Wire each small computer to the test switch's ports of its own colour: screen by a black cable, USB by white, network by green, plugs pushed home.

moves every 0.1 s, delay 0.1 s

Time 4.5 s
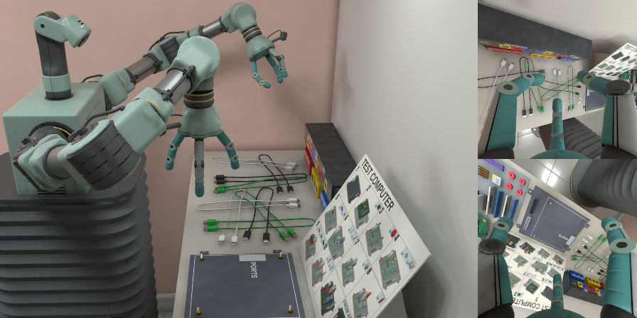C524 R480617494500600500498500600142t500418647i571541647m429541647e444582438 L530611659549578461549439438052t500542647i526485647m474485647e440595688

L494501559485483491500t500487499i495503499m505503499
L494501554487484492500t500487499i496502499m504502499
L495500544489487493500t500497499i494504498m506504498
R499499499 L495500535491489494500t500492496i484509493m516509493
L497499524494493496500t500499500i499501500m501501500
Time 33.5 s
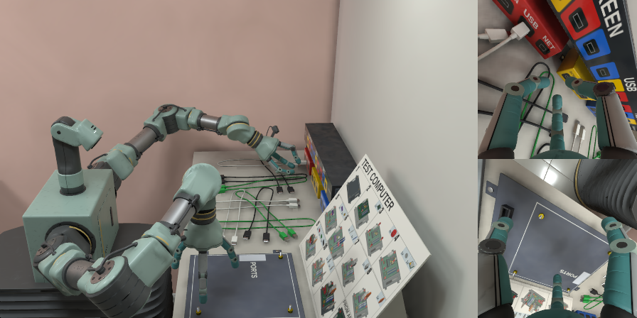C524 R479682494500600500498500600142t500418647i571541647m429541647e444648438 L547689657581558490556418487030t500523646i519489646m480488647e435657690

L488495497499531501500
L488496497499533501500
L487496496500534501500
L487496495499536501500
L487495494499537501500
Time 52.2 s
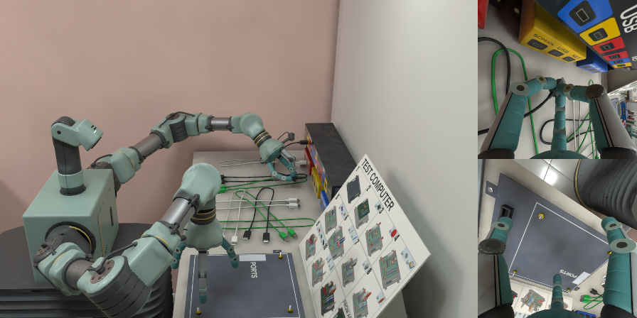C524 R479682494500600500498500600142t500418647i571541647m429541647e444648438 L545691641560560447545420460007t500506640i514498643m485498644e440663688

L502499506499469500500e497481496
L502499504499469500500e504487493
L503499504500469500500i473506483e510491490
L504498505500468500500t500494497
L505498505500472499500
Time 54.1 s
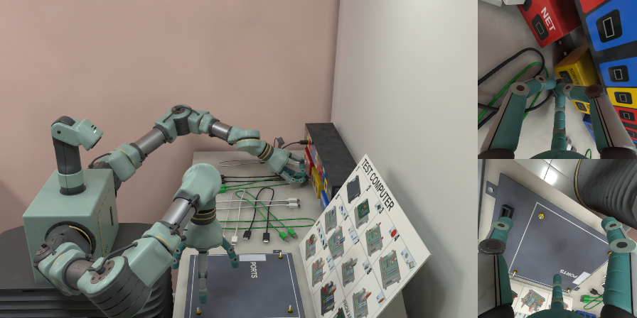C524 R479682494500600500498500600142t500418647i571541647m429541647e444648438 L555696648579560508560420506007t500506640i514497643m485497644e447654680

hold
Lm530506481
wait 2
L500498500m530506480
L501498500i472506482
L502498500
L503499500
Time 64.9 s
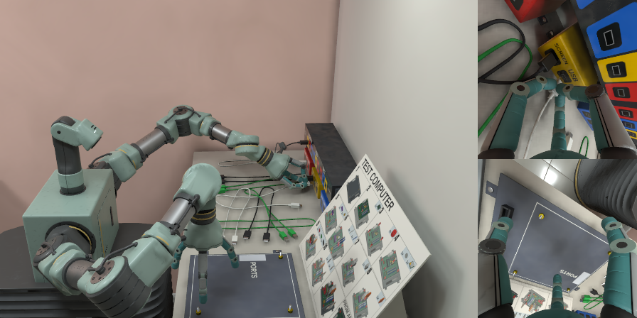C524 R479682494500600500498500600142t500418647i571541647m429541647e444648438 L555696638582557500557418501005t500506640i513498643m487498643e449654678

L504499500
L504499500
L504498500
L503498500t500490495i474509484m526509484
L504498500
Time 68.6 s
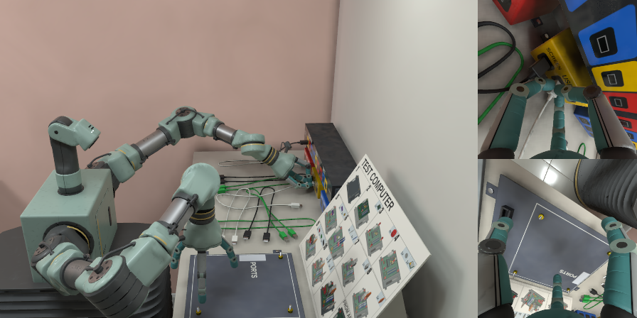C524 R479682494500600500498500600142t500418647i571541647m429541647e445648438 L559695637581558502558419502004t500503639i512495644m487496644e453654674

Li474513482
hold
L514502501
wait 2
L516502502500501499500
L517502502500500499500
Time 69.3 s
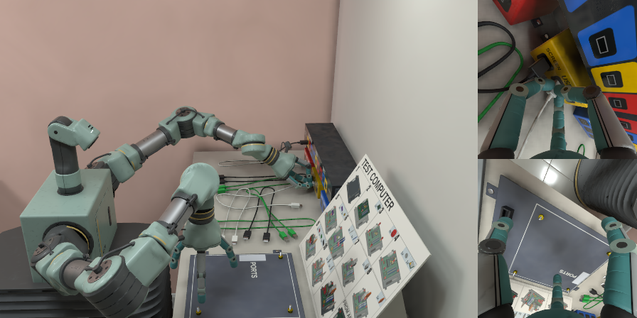C524 R479682494500600500498500600142t500418647i571541647m429541647e445648438 L560695637581558503558419503003t500502639i513494644m487496644e454654674

hold
hold
hold
L505502502t500498498i486508492m514507492e499501502
L496502501t500501500i499500500m501500500e493499507
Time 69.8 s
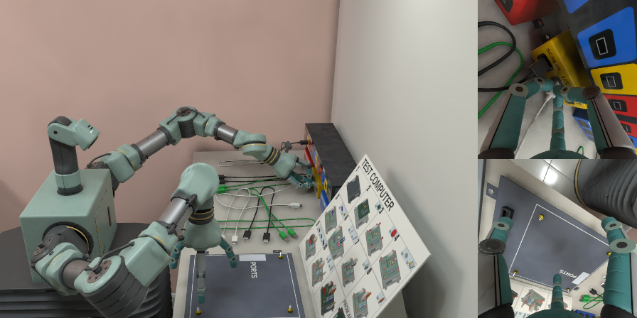C524 R479682494500600500498500600142t500418647i571541647m429541647e445648438 L560695638581559505559419504003t500501638i513494644m487495644e455654673

L494502501500502498500t500502500i501499500m499500500
L495501501t500502500i502498500m498499500
L494496501t500502500
L492491500t500499499i500498500m500499500
L486485498t500509503i504495501m496496501
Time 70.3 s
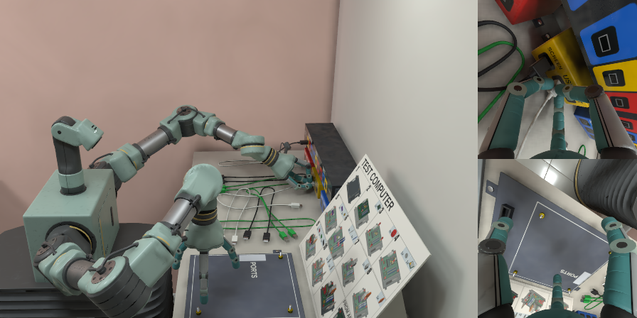C524 R480682494500600500498500600142t500418647i571541647m429541647e444648438 L559695638582557503557418503009t500505639i515493644m485494644e453653675

L481482494500502500500t500509504i503497501m498496501
L477484481500512500500t500509504i502499501m498497501
L476488466500523500500t500507504i500500502m500499502
L476493452500532500500t500506503
L476494445501537500500t500505503e496503505
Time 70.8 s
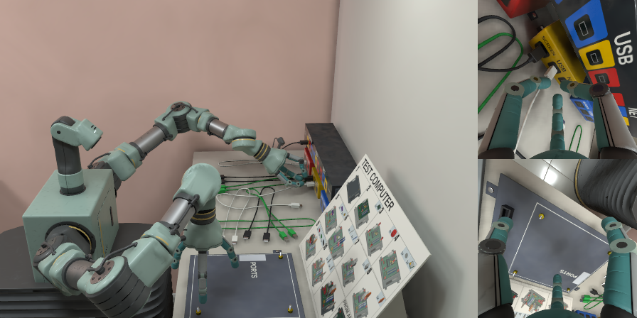C524 R479682494500600500498500600142t500418647i571541647m429541647e444648438 L552690634582557497557418499021t500514643i518490645m482490645e447651678

L475495440501539501500e502503500
L476494439500540501500t500502501m500499500e508504495
L476494438500540501500e515510491
L477495439500540500500t500501500
L478496441500538500500
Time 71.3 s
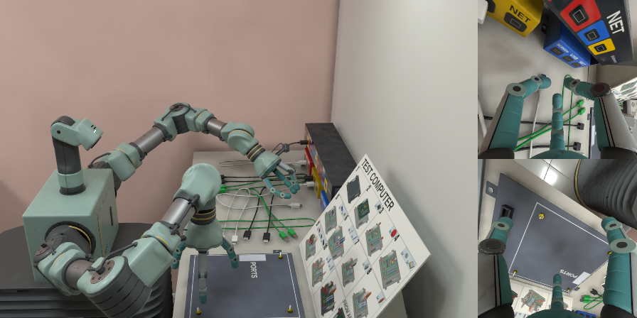C524 R479682494500600500498500600142t500418647i571541647m429541647e444648438 L541688606565559452547419465025t500520647i518490647m482490647e448652679

L480497446500535500500
L485500455499527500500
L491504465499519500500
L497507477
L500507486500504500500
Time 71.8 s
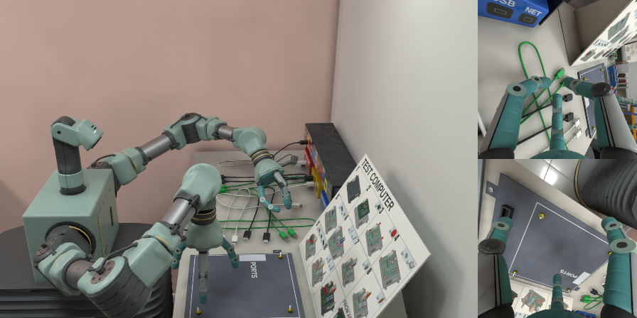C524 R479682494500600500498500600142t500418647i571541647m429541647e444648438 L533688583536559428527419447025t500521647i518490647m482489647e458659671

L501505493
hold
hold
hold
hold
hold
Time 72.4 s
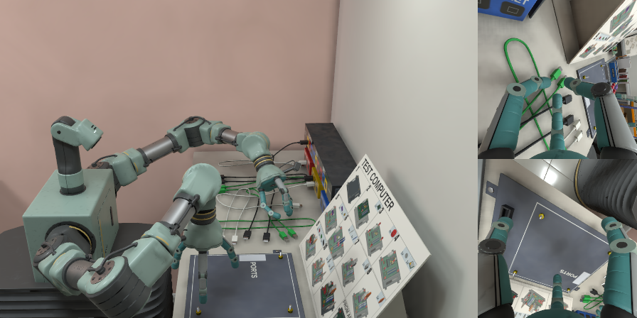C524 R479682494500600500498500600142t500418647i571541647m429541647e444648438 L533690579533559426525419447025t500521647i518490647m482489647e460661669

hold
L499499501
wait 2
L502500493503500501500
L506501485507499503500
L510503476511499505500
L513504472512499506500
L512506475511499505500
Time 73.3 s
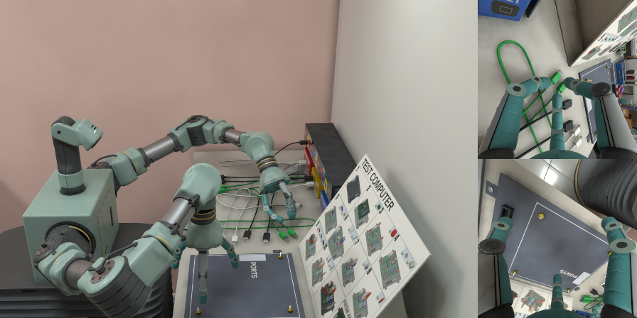C524 R479682494500600500498500600142t500418647i571541647m429541647e444648438 L535691574531566432528425440025t500521647i518490647m482489647e463657663

L509507481509499503500
L505508490
L502508496
L501506500
L502503502499500500500
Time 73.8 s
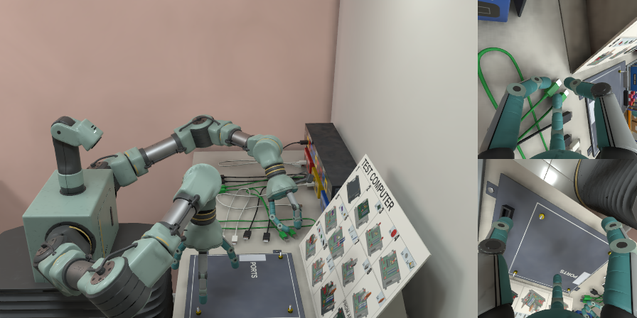C524 R479682494500600500498500600142t500418647i571541647m429541647e444648438 L539695568529574439532433433025t500521647i518490647m482489647e469654651

L503501504498500499500
L505500505496500498500
L506500507493499496500
L506501507490499495500m500498500
L502507506488500495500
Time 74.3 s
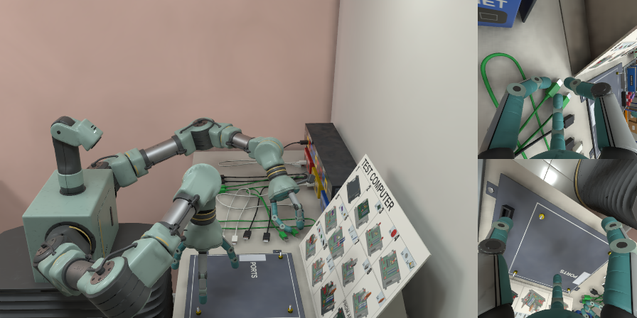C524 R479682494500600500498500600142t500418647i571541647m429541647e444648438 L541696569531569435530428437025t500521647i518490647m482491646e469657653

L498511503488500495500t500496500i497501500m503500500
L496511501492500496500t500494498i493504497m507502498
L497507500t500486493i482510490m518508491
Lt500480489i474513483m526514483
Lt500486493i479508487m520510487
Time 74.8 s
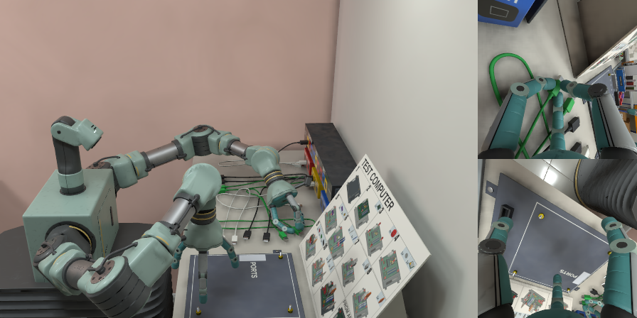C524 R479682494500600500498500600142t500418647i571541647m429541647e444648438 L541699570535559428526419447012t500513644i514496644m487494644e468665660

Lt500495498i483503492m516506492
L498500500t500496499i484503493m514505493
Lt500489494i476508485m523510485
Lt500486492i473509483m525511483
L499497499i473509482m525512482
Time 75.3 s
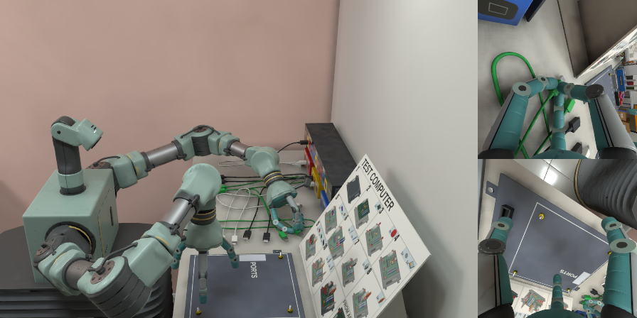C524 R479682494500600500498500600142t500418647i571541647m429541647e444648438 L541699570535559427526419447006t500508642i513499644m488496644e467666660

L499494500
L499489500t500486491m526512482
L498484500i473509481
L498479500
L498479500
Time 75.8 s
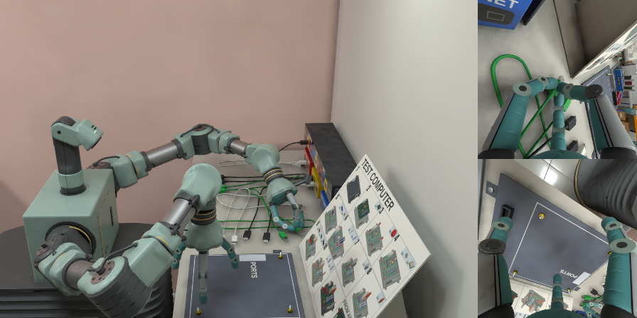C524 R479682494500600500498500600142t500418647i571541647m429541647e444648438 L541696570535559427526419447005t500507642i513499644m489496644e467664660

L499484500
hold
hold
hold
L500493509499495500500
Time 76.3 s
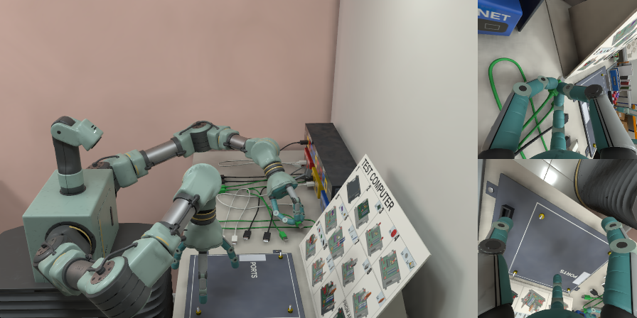C524 R479682494500600500498500600142t500418647i571541647m429541647e444648438 L541692570535559427526419447005t500507642i513499644m489496644e467661659

L501488519499489500500e489486511
L502484535499482500500
L502484545499478500500
L503487550499473500500
L503491550499469500500
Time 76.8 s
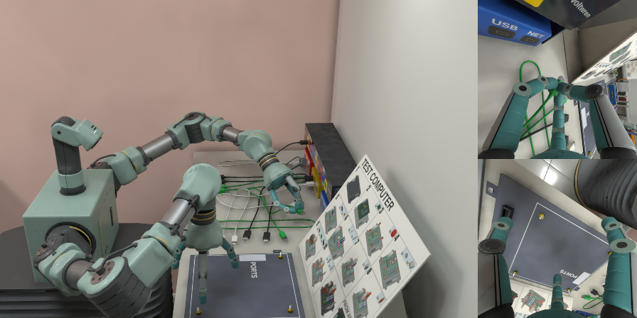C524 R479682494500600500498500600142t500418647i571541647m429541647e444648438 L543687582550558436537419455005t500507642i513500644m489496644e461655665

L504495552498466500500
L504498556498464500500
L505500557498463501500
L505501554498462501500
L505503551498466500500
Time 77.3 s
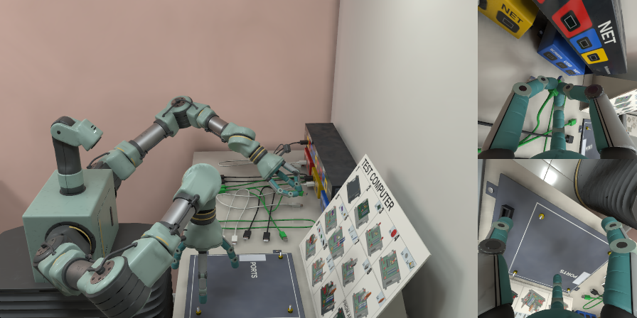C524 R479682494500600500498500600142t500418647i571541647m429541647e444648438 L546686606575558467554418480005t500507642i513499644m489496644e450644672

L506506549498472499500
L507510542499479499500
L508514532499483500500
L511515520500489500500e510506494
L515516510500494500500e513507492
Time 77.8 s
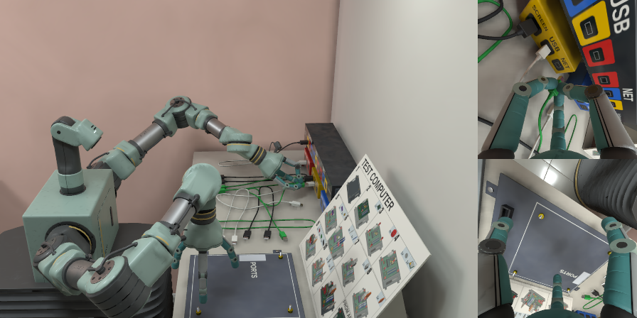C524 R479682494500600500498500600142t500418647i571541647m429541647e444648438 L549690625582557494557418502005t500507642i513499644m489496644e448645674

L515513504
L511510501
L506505501
hold
hold
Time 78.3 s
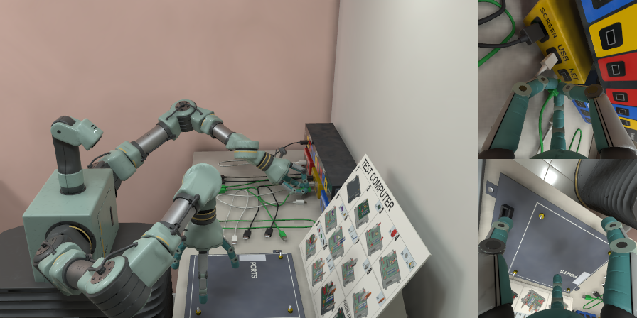C524 R479682494500600500498500600142t500418647i571541647m429541647e444648438 L555695627582557498557418505005t500507642i513499644m489496644e452647672

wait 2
L501499499
L502499499499500500500
L503499499
L503499500
L503498500
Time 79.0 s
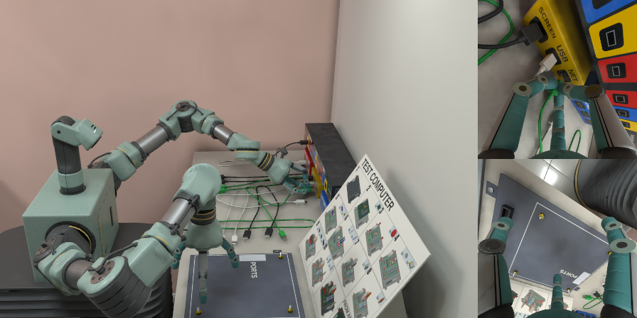C524 R479682494500600500498500600142t500418647i571541647m429541647e444648438 L556696627582557498557418506005t500507642i513499644m489496644e453648672

L503498500
L504498500
L504499500
hold
hold
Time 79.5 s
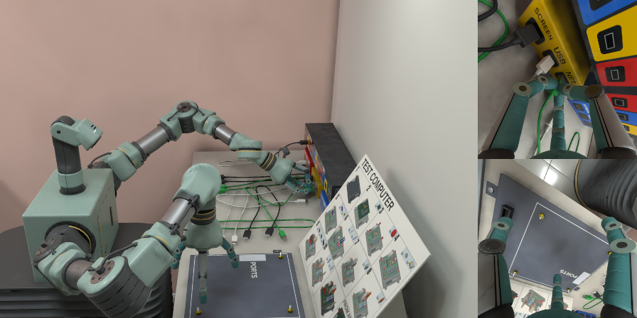C524 R479682494500600500498500600142t500418647i571541647m429541647e444648438 L557695627582557498557418506005t500507642i513499644m489496644e454648671

L501499501
hold
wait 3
L501499500
L503499500
L505499500
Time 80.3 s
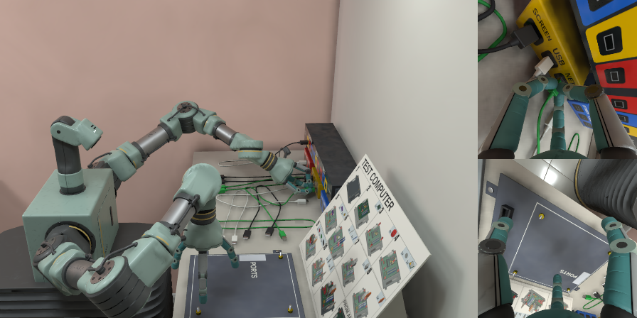C524 R479682494500600500498500600142t500418647i571541647m429541647e444648438 L558695627582557498557418506005t500507642i513499644m489496644e454648670

L506500501
L507500501
L508500501
L508500501
L508500501
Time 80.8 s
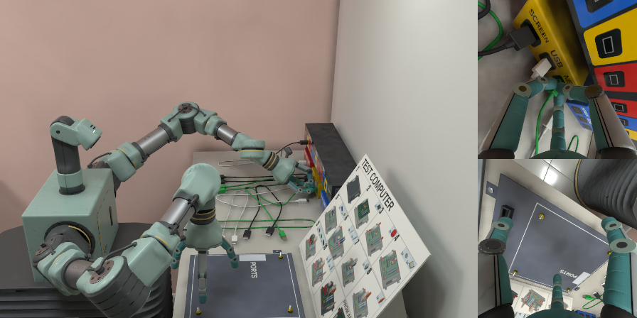C524 R479682494500600500498500600142t500418647i571541647m429541647e444648438 L559695627582557498557418506004t500506641i512499644m488496644e455648669

hold
hold
hold
L502500501t500494497i485506492m514507492
L498500501t500501500i499500500m501500500
Lt500502500i501499500m499500500
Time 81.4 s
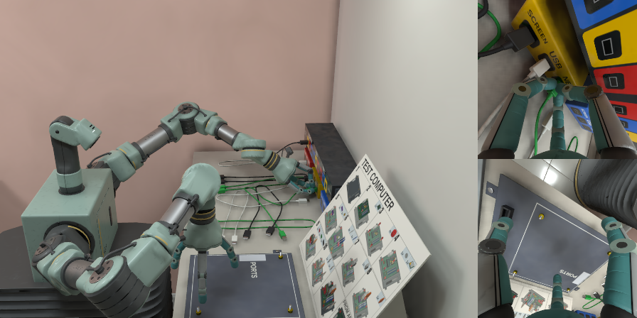C524 R479682494500600500498500600142t500418647i571541647m429541647e444648438 L560695627582557498557418506004t500505641i513498644m488495644e456649669

L498499500t500502500i502499500m498499500
L497496500t500502500
L493491500t500500499i500500499m501500500
L487486500t500507502i504496501m496497501
L481482498t500508503i504495501e489487504
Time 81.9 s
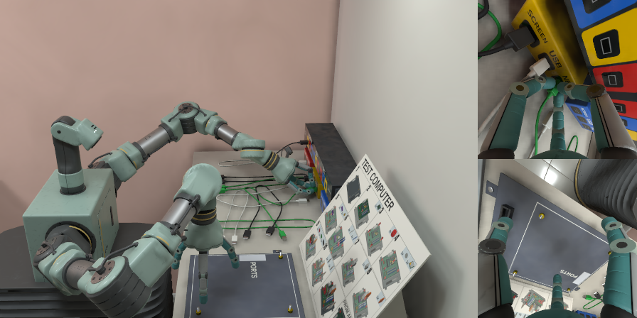C524 R480682494500600500498500600142t500418647i571541647m429541647e444648438 L559695627582557498557418506010t500508641i515496645m486494645e455648670

L471483491501501500500t500507503m497497501
L463486483503501501500t500506502i501497501m498498501
L457489476504502502500t500505502i500497501m499498501
L458491475504502502500t500504502i500498501m499498501
L467497478503501502500
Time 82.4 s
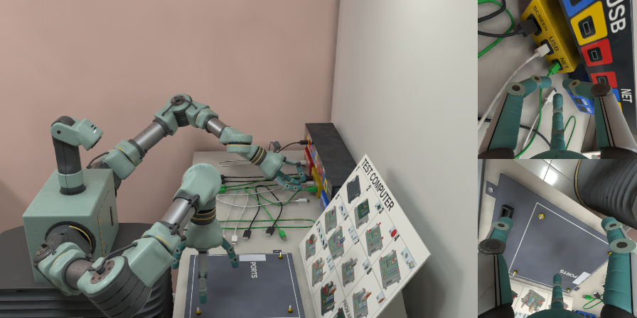C524 R479682494500600500498500600142t500418647i571541647m429541647e444648438 L547688623582558498558418503024t500519645i519491646m482491646e449641672

L479502483502501501500e501490491
L492506489t500501500i500499500e505496491
L500507495m499500500e506500494
Le506504497
hold
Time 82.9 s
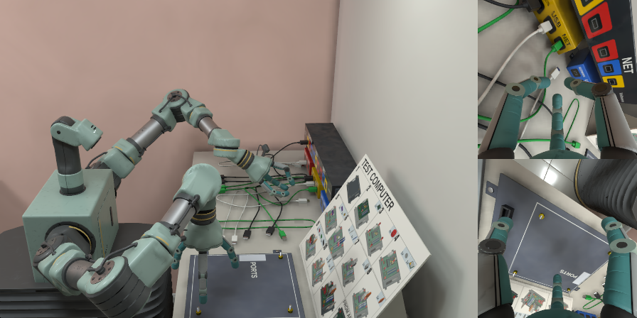C524 R479682494500600500498500600142t500418647i571541647m429541647e444648438 L538689616581559499559419499027t500521646i519489647m482489647e448637670

L500499500500500500500
hold
hold
hold
hold
L507501500
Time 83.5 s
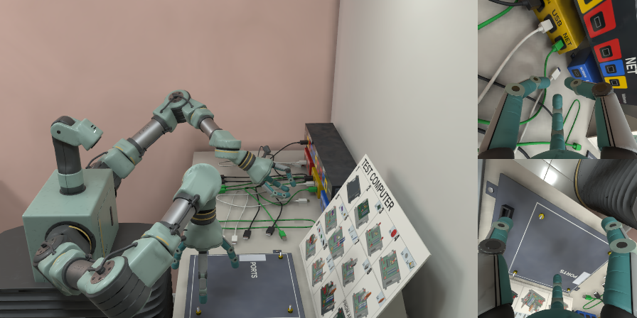C524 R479682494500600500498500600142t500418647i571541647m429541647e444648438 L539690616581559499559419499027t500522646i519489647m481489647e448638670

L515505500500499500500
L524510500500498500500
L527512499500498500500
L522513500
L514512500500499500500
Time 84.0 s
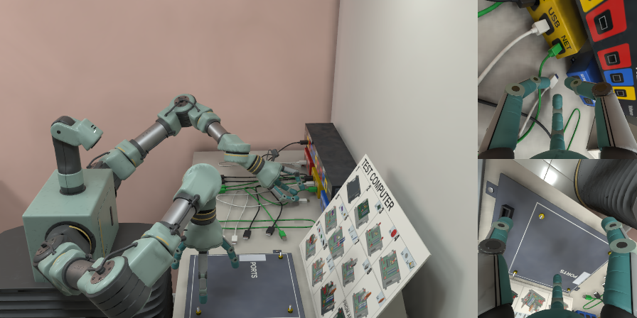C524 R480682494500600500498500600142t500418647i571541647m429541647e444648438 L547694615581559500559419501027t500522646i519489646m481489647e453641667

L506512501
L502511501
L500509500i501500500
hold
Li501498501
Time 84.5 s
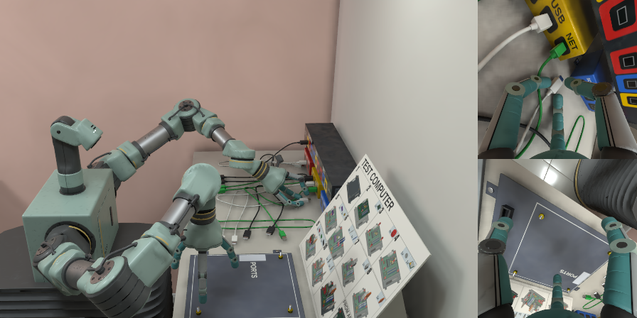C524 R479682494500600500498500600142t500418647i571541647m429541647e444648438 L550698615581559501559419501026t500522646i519491646m481491646e456644665

L500502501500500500500t500497500i497499501m503500501
L500502501t500497499i496500499m504500499
L500503501t500489496i486505494m514506494
Lt500482491i477511486m523511486
Lt500482491i477511486m523512485
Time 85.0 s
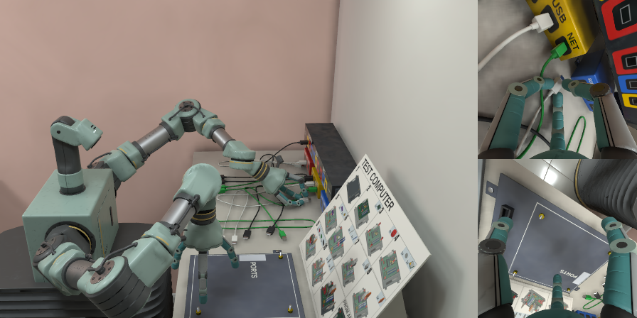C524 R479682494500600500498500600142t500418647i571541647m429541647e444648438 L550699616581559501559419501013t500514644i514495644m487494644e457645665

Lt500491496i480507489m520508488
Lt500500501i486502495m514503494
Lt500506504i494498499m506499499
L499499500t500503502i491499497m509500497
Lt500494497i482505490m519506490
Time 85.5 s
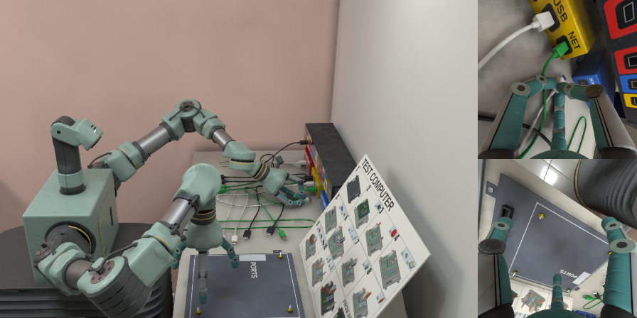C524 R479682494500600500498500600142t500418647i571541647m429541647e444648438 L550699615581559501559419501009t500509643i514498644m486497645e457645665

Lt500484491i473510482m528512481
Li472510482
Lm528511481
L499496500t500488492i472510482
L499493500
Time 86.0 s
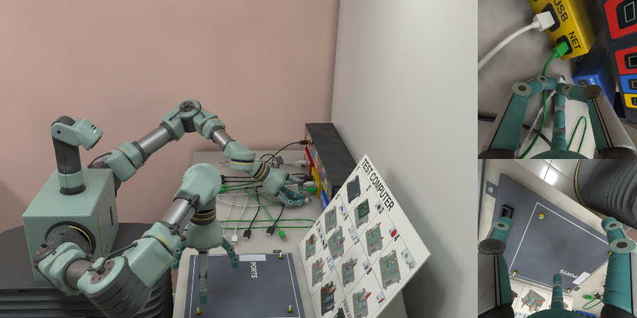C524 R479682494500600500498500600142t500418647i571541647m429541647e444648438 L550699615581559501559419501005t500505642i513499644m487498644e457645665

L499488500i472510481e499493496
L499484500
L499480501
L499479501
L499484501
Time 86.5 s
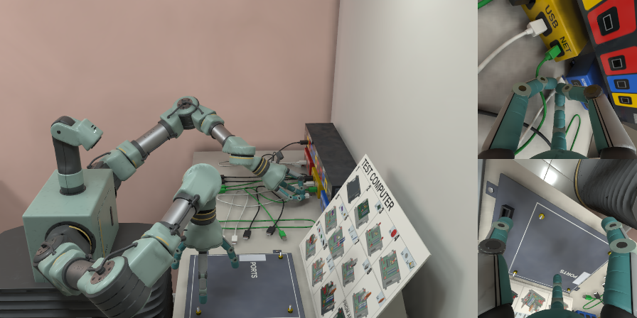C524 R479682494500600500498500600142t500418647i571541647m429541647e444648438 L550694615581559501559419501005t500505641i513499644m487498644e456642664

hold
L499497500
hold
hold
L498494506
L498488514
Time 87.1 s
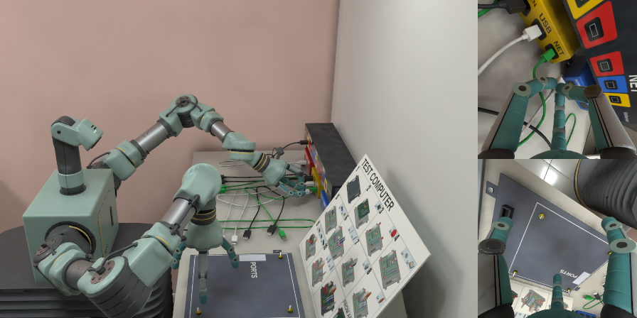C524 R479682494500600500498500600142t500418647i571541647m429541647e444648438 L550691616581559501559419501005t500505641i513499644m487498644e455640664

L497479526500499499500
L497473535
L496470539500499499500e479493517
L497471539500499499500
L499474534
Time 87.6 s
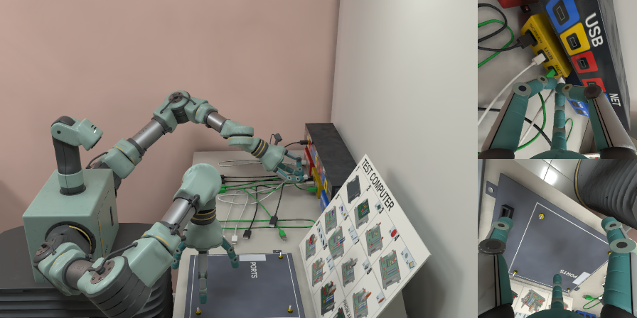C524 R479682494500600500498500600142t500418647i571541647m429541647e444648438 L549682628581558502558419501005t500505641i513499644m487498645e448639670

L502478527500499499500
L509484519m529511480
L514490511
L514495505
L511497502
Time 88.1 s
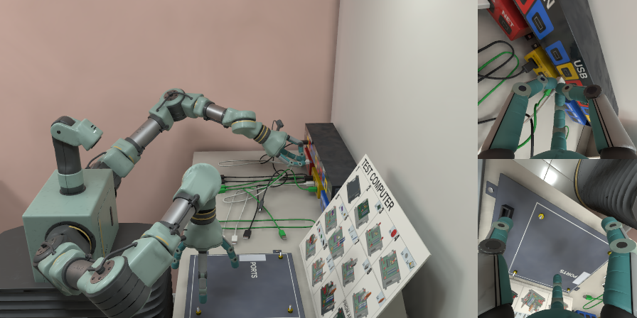C524 R479682494500600500498500600142t500418647i571541647m429541647e444648438 L553675638582558503558418502005t500505641i513499644m487498645e444638674

hold
hold
L499499500
hold
hold
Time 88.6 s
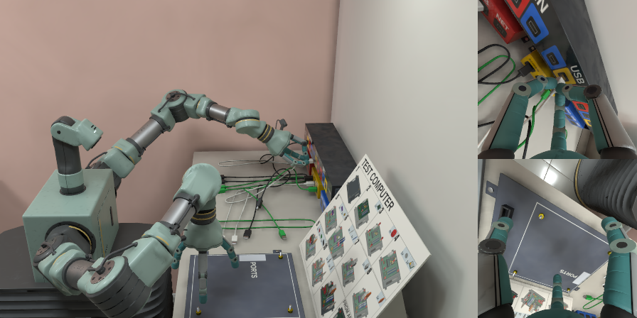C524 R479682494500600500498500600142t500418647i571541647m429541647e444648438 L555675638582558503558418502005t500505641i513499644m487498645e446638672

hold
L498500500500502502500
L497500500499503504500
L499500500499503504500
L501499500
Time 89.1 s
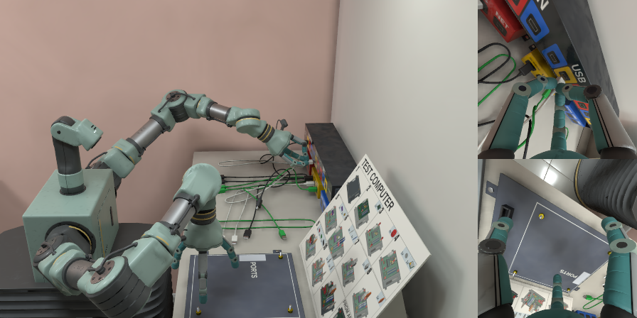C524 R479682494500600500498500600142t500418647i571541647m429541647e444648438 L555675638580560501560420501005t500505641i513499644m487498645e446638672

L503499500
L503498500
L504498501
L504499500
hold
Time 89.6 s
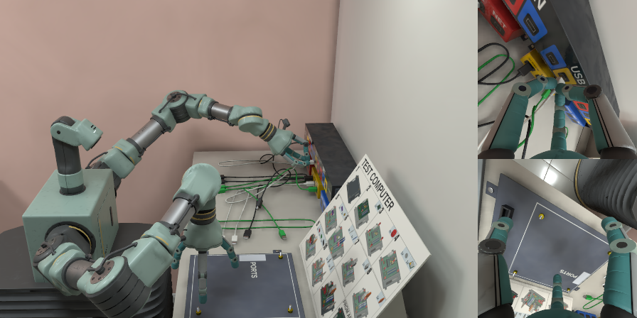C524 R479682494500600500498500600142t500418647i571541647m429541647e444648438 L556675638579561500561421501004t500505641i513499644m487498645e447639672

hold
Lt500489493
L502499501
hold
hold
hold
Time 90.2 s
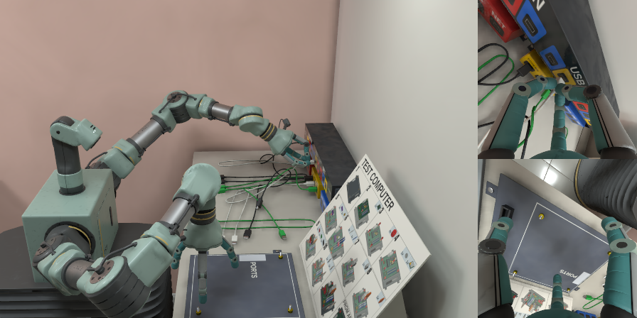C524 R479682494500600500498500600142t500418647i571541647m429541647e444648438 L556675638579561500561421501004t500504641i513498644m487498645e447639671

L504500500
L506500500
L508500500
L508500501t500490494
L509500501i472512480m529512479
L510500501
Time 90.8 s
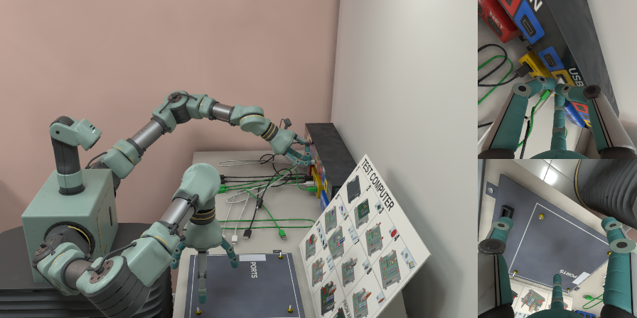C524 R479682494500600500498500600142t500418647i571541647m429541647e444648438 L557675638579561500561421501004t500504641i513498644m487497645e448639670

L510500501
L510501500t500490493i472511481m528512480
L510501500
hold
Lt500491494
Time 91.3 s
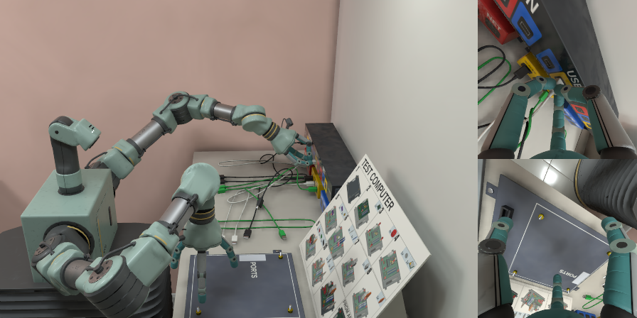C524 R479682494500600500498500600142t500418647i571541647m429541647e445648438 L559675638579561500561421501003t500502640i513497644m488496645e450639669

hold
hold
L502502501t500496498i484507492m515507492
L497502500t500501500i499500500m501500500
L496502500t500501500i501500500m499500500
L497501500t500502500i502499500m498499500
